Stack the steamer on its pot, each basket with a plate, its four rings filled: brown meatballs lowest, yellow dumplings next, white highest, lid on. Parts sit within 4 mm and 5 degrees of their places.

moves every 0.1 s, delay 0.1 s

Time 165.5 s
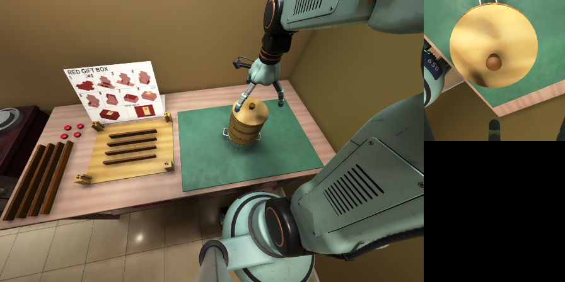C561 R542595350500600501579500562142t500407640i581546640m419547640e549506268

R500490501
hold
hold
R500500500
hold
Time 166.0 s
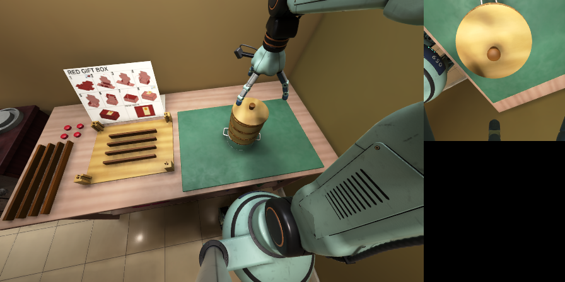C561 R542589350500600500579500562142t500407640i581546640m419547640e550505266

hold
hold
hold
hold
hold
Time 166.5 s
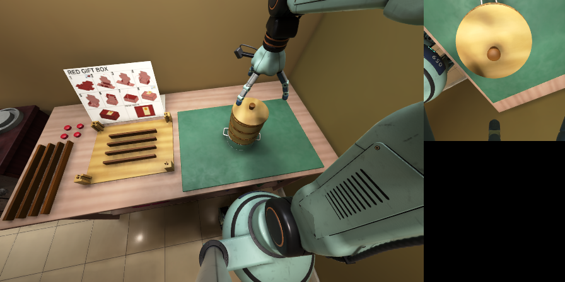C561 R542589350500600500579500562142t500407640i581546640m419547640e550505266

hold
hold
hold
hold
hold
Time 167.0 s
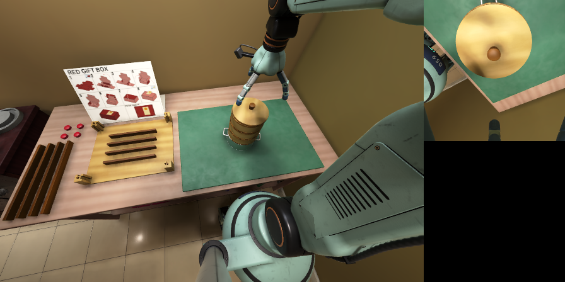C561 R542589350500600500579500562142t500407640i581546640m419547640e550505266

done
